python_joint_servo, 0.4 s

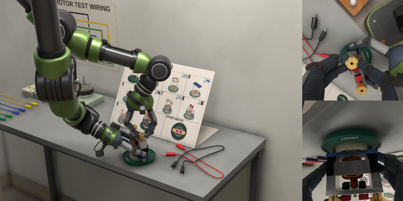R joints -53 2 54 -56 -91 14, 434 -79 46, 79 -18 -59, 22 98 0, 83, tips 0 -51 145, 12 49 146, -12 50 146. L joints -42 33 40 6 -112 8, 431 -115 118, 0 -2 -100, -82 57 -1, 16, tips 0 17 145, 12 -16 147, -12 -16 146. Torso joints 832. Base. Camera -417 -1299 855, 55 73 -39, 79 -61 -4
right.servo_j([-0.919, 0.041, 0.938, -0.980, -1.592, 0.246])
right.gripper.move(0.083)
right.move_thumb(0.000, -0.051, 0.145)
right.move_index(0.012, 0.049, 0.146)
right.move_middle(-0.012, 0.050, 0.146)
left.servo_j([-0.742, 0.570, 0.707, 0.100, -1.951, 0.131])
left.gripper.move(0.016)
left.move_thumb(0.000, 0.017, 0.145)
left.move_index(0.012, -0.016, 0.147)
left.move_middle(-0.012, -0.016, 0.146)
torso.move(0.832)
base.move(0.000, 0.000, 0.000)

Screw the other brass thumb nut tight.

right.servo_j([-0.921, 0.040, 0.939, -0.980, -1.592, 0.249])
right.gripper.move(0.068)
right.move_thumb(0.000, -0.020, 0.142)
right.move_index(0.012, 0.025, 0.144)
right.move_middle(-0.012, 0.024, 0.143)
left.servo_j([-0.869, 0.467, 0.877, -0.519, -1.811, -0.857])
left.gripper.move(0.001)
left.move_thumb(0.000, 0.007, 0.141)
left.move_index(0.012, -0.009, 0.143)
left.move_middle(-0.012, -0.009, 0.143)
